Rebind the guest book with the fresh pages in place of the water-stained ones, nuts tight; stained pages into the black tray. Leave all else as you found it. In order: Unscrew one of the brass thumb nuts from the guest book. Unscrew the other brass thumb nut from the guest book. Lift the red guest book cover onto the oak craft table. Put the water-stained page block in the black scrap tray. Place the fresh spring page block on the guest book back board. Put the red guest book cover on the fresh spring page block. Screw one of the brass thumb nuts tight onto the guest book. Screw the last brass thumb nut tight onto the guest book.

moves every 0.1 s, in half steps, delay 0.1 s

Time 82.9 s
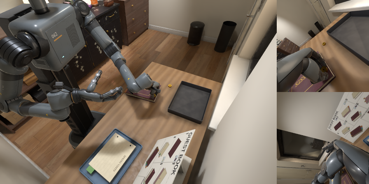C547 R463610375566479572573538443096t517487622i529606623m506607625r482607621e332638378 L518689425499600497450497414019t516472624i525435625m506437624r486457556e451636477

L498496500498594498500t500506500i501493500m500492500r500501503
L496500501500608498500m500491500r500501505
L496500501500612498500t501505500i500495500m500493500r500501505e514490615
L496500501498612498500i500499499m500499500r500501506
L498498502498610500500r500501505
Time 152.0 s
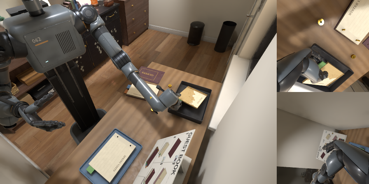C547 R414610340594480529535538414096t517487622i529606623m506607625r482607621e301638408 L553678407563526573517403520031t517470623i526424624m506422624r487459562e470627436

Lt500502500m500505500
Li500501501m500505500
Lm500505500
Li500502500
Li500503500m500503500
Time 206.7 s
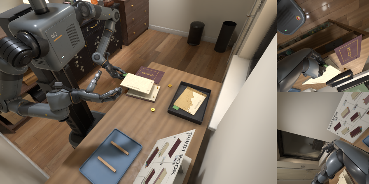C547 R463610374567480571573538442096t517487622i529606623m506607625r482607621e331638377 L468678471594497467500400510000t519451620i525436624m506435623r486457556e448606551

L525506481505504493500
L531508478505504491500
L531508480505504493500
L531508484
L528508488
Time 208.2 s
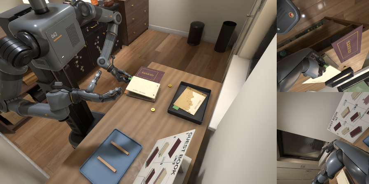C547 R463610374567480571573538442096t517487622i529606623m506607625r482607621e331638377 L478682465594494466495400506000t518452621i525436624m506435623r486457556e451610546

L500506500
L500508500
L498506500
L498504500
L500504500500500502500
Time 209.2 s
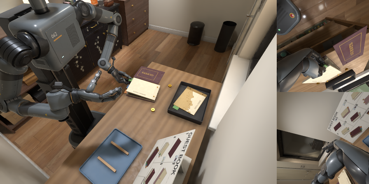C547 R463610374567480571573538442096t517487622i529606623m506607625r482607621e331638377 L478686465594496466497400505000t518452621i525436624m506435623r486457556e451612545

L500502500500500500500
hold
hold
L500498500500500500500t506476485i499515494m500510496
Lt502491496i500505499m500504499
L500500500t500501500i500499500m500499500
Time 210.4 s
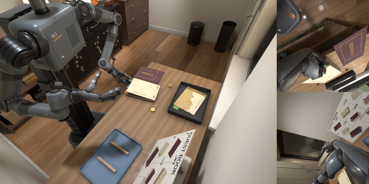C547 R462610374567480571573538442096t517487622i529606623m506607625r482607621e331638377 L478686465594496466498400505011t517458621i526430624m506429623r486458557e451612545

Lt499513502i501494500m500494501r500501505
Li500496500m500496501r500501505
Lr500501505
Lt500502500i500502500
Li500503500m500501500
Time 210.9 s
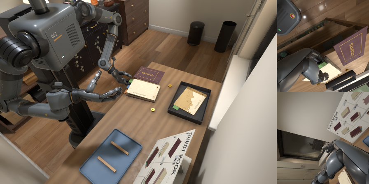C547 R463610374567480571573538442096t517487622i529606623m506607625r482607621e331638377 L478686465594496466498400505035t516473623i526422624m506421625r487459565e451612545

Li500504500m500502500
Li500504500m500504499
Lm500505499
Li500503500m500505500
Lm500504500
L500498500503500507500i500501500m500503500
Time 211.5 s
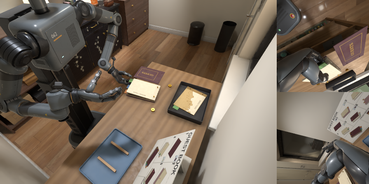C547 R463610374567480571573538442096t517487622i529606623m506607625r482607621e331638377 L478686465594496466498400505032t516474623i526426625m506425624r487459566e451612545

L502496498510502518500i500499500m500503500
L505494497512502526500
L505494497514502530500
L505494497516504531500i500501500e524462499
L507494497516504531500i500503500
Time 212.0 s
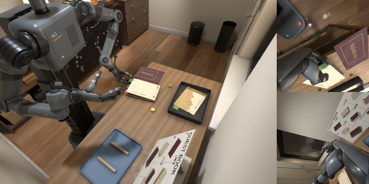C547 R462610375567480571573538442096t517487622i529606623m506607625r482607621e331638377 L479686465593515465515401497031t516475623i526426625m506428625r487459566e453607547

L507498497514502530500i500504500
L507500497512500530500i500505500
L505500497512500532500m500501499
L505502497514500532500
L502502498512500530500i500502500m500499500
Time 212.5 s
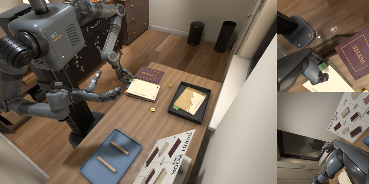C547 R462610375567480571573538442096t517487622i529606623m506607625r482607621e331638377 L480687464584544468542410484028t516475623i526430625m506429625r487459566e460598545

L496502501510500526500i500502500
L487502504509500522500m500500501
L481500507508500517500m500502500
L472492512504500513500m500503500
L463482515m500503500
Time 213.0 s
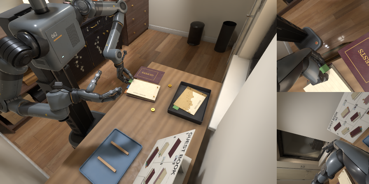C547 R463610374567480571573538442096t517487622i529606623m506607625r482607621e331638377 L478688465571565473560424477027t516475623i525432625m506429625r487459566e464593543

L466480513m500502500
Li500499500
L496498501
hold
hold
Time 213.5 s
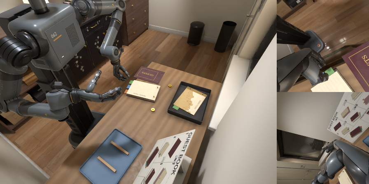C547 R462610375567480571573538442096t517487622i529606623m506607625r482607621e331638377 L471685467570567473562425476026t516475623i525432625m506432625r487459566e462591545

hold
L497512538502486488500t500502500i500498500m500498500
L495524576500472474500t500505500i500495500m500495500
L498534595495474463500
L505538594490484456500
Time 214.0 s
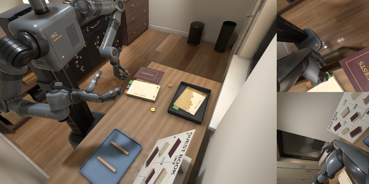C547 R463610374567480571573538443096t517487622i529606623m506607625r482607621e331638377 L472687475578560481557420482029t516476623i526430625m506430625r487459566e457592549

L513538595486502458500
L520534596485520465500
L528528597487534476500e465446529
L529522593492540487500
L519514561497528495500
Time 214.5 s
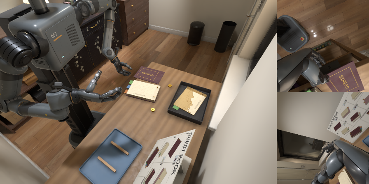C547 R462610374567480571573538443096t517487622i529606623m506607625r482607621e331638377 L476695500590529469528404490036t516479623i526427625m506427625r487459566e444587559

L504508525
L502500502
L502498500502502500500
hold
L500500500
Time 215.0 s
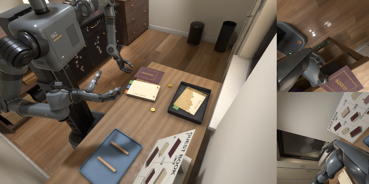C547 R462610374567480571573538442096t517487622i529606623m506607625r482607621e331638377 L478696507586527458525404488036t516479623i526427625m506427625r487459566e442583561

L504502499498500498500
L520508491494500487500
L537514483489500478500
L541516480487502476500
L541512482489502480500
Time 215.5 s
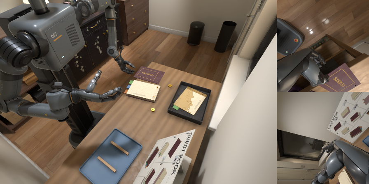C547 R462610374567480571573538442096t517487622i529606623m506607625r482607621e331638377 L482698505588518456516402492036t516479623i526427625m506427625r487459566e443587559

L535506483494500489500
L528502486499500496500
L526500488
L524500487
L513500492
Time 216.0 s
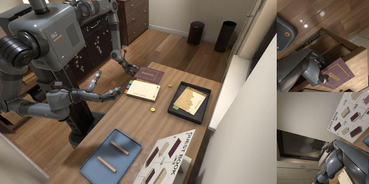C547 R462610374567480571573538442096t517487622i529606623m506607625r482607621e331638377 L491699501589507454506400497036t516479623i526427625m506427625r487459566e446594557

L505500497
hold
Lt500497500i500503500m500503500
Lt500495500i499506500m500505500
Lm500505500
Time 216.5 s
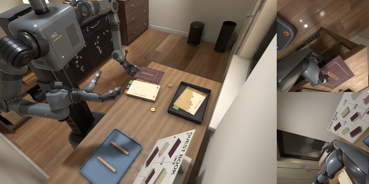C547 R462610374567480571573538442096t517487622i529606623m506607625r482607621e331638377 L493699500589507454507400497033t516478623i526428625m506428625r487459566e447594556

Lt500496500i499506500m500505500
Lt500497500i499506500m500505500
Lt500497501i499506500m500505500
Lt500497501i499506500m500506500
Lt500496500i499506500m500506500
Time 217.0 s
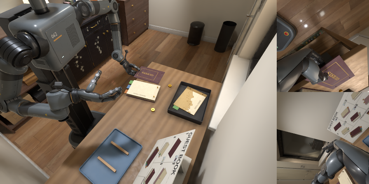C547 R462610374567480571573538442096t517487622i529606623m506607625r482607621e331638377 L493699500589507454507400497019t517473624i525438625m506436625r487459566e447594556

Lt500494500i499506500m500506500
Lt500493500i499507500m500506500
Lt500494500i499507500m500506500
Lt500494499i500502499m500506499
L500498500t500494500
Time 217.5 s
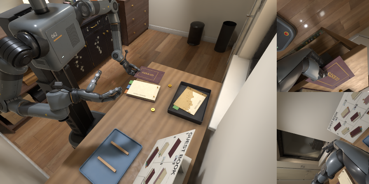C547 R462610375567480571573538442096t517487622i529606623m506607625r482607621e331638377 L493699500589507454507400497003t517465624i524446626m506445625r487459566e447594556

Lt501492498i499507498m500504498
Lt503476490i499516495m500511494r500500498
Lt506462478i498525489m500519488r500500497
Lt507458474i498526486m500521486
L500498500i498526487m500521487r500500497
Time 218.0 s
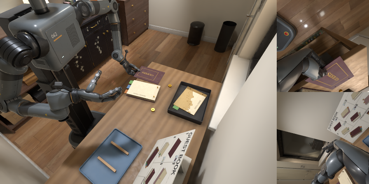C547 R463610375567480571573538442096t517487622i529606623m506607625r482607621e331638377 L493699500589507454507400497000t516462623i524448625m506447624r487459564e446594557

L498482502498500498500r500500497
L495466503t508459475i498527486
L491456505r500500497
L490450503
L489446505
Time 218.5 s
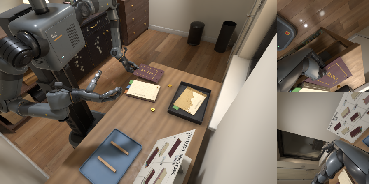C547 R463610375567480571573538442096t517487622i529606623m506607625r482607621e331638377 L492692501589507455506400497000t516461623i524448625m506447624r487459560e445589558

L489450506500500500500r500499497
L493468503
hold
hold
Lr500499499
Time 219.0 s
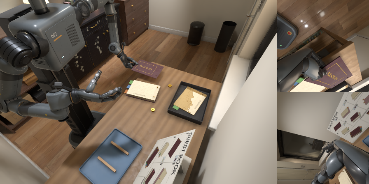C547 R462610374567480571573538442096t517487622i529606623m506607625r482607621e331638377 L490683501589507455507400497000t516461623i524448625m506447624r487458557e442580561

hold
hold
L485494463497490493500
L472490425495482489500e520558487
L465490410495480491500e526578475
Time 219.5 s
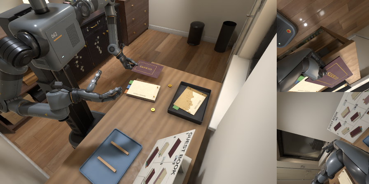C547 R462610375567480571573538442096t517487622i529606623m506607625r482607621e331638377 L488683496591504458504400499000t516461623i524448625m506447624r486457556e442582561

L467492410497482495500
L469494409498488500500
L473494409500492502500
L475494409501496506500
L479492410500500512500
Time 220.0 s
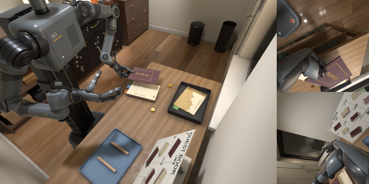C547 R462610375567480571573538442096t517487622i529606623m506607625r482607621e331638377 L481681473595502470503400501000t516461623i524448625m506447624r486457556e448602553

L484488413503504519500e529536456
L491488422505508521500e534520458
L504500444504506515500t509458475
L513514468
L512512486
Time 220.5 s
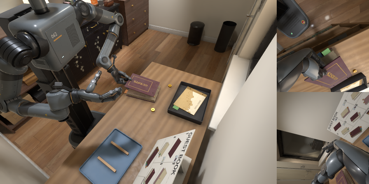C547 R463610374567480571572538442096t517487622i529606623m506607625r482607621e331638377 L479681453593517467517401497000t516461623i524448625m506447624r486457556e455612542

hold
hold
hold
L500502500
L500506502500502498500
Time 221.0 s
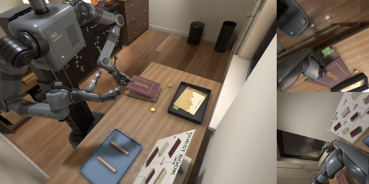C547 R462610374567480571573538442096t517487622i529606623m506607625r482607621e331638377 L480682452593517467517401497000t516461623i524448625m506448624r486457556e456614540

L498508502
L498508500
L498506500
L500506500
L500506500
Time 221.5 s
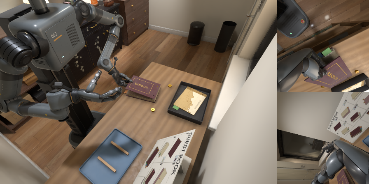C547 R462610374567480571573538442096t517487622i529606623m506607625r482607621e331638377 L480684452593516466516401497000t516461623i524448625m506448624r486457556e455614540

L500506500
L500504500
L500502500502500502500
L500500498501500504500
L502496498501500504500
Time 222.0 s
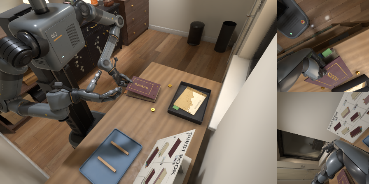C547 R462610374567480571573538442096t517487622i529606623m506607625r482607621e331638377 L480685452593517467517402496000t516462623i524448625m506448624r486457556e455615539

L502492500503500507500
L502490500503500508500
hold
hold
hold
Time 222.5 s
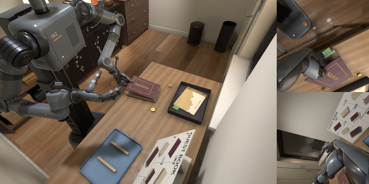C547 R462610374567480571573538442096t517487622i529606623m506607625r482607621e331638377 L480684452592523467522403495000t516462623i524448625m506448624r486457556e456613540

hold
Lt507467483i498521490m500515491
Lt502488496i499507497m500506497
Lt500501500i500499500m500499500
Lt500501500
Lt500501500i500498500m500498500
Lt500501500i500498500m500498500
Lt500504499i501493499m500495499r500501502
